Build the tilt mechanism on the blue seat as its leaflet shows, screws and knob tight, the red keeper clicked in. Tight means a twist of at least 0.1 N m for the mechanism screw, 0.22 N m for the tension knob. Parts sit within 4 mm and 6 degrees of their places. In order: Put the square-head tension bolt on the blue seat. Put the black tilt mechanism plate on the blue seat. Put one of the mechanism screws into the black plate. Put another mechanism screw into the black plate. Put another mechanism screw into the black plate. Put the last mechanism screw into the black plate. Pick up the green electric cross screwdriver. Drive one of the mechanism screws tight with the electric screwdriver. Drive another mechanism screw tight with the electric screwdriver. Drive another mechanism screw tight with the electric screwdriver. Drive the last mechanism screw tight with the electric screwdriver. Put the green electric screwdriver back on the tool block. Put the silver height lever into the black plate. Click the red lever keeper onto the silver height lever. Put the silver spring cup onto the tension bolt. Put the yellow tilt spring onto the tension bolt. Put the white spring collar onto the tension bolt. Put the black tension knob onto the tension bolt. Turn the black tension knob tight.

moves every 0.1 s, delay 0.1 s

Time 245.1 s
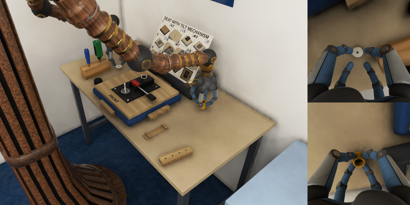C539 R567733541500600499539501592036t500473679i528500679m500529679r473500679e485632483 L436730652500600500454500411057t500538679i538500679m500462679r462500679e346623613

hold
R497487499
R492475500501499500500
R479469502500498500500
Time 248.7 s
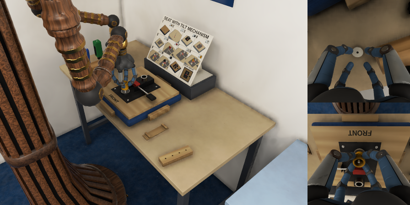C539 R458712556501600495512505599036t500473679i528500679m500529679r473500679e436654458 L436730652500600500454500411057t500538679i538500679m500462679r462500679e346623613

hold
hold
hold
R499502498
R499505498
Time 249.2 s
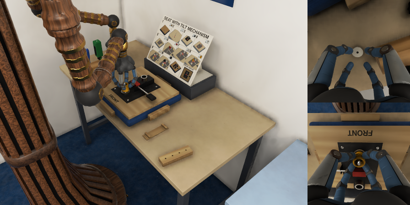C539 R458713556502600495512504599036t500473679i528500679m500529679r473500679e436654457 L436730652500600500454500411057t500538679i538500679m500462679r462500679e346623613

R499506498
R500505499
R500504498
hold
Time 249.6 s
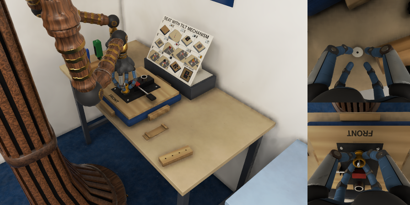C539 R458715557502600495512504599036t500474679i528500678m500529679r473500679e436654457 L436730652500600500454500411057t500538679i538500679m500462679r462500679e346623613

Ri495501499m500494498r507500497
hold
hold
R499498498
